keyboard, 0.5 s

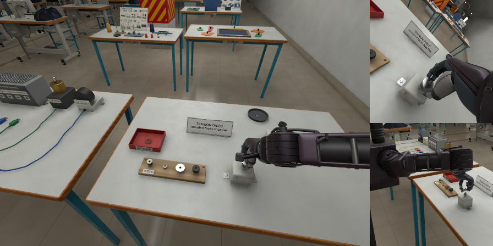R 194 437 309, 0 100 0, 9 0 100, 27, tips 13 19 104, 20 58 105, 5 58 105, -8 34 51, -18 34 46. Base. Camera 540, 0 67 74, 100 0 0

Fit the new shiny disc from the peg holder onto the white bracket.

> f11 x15
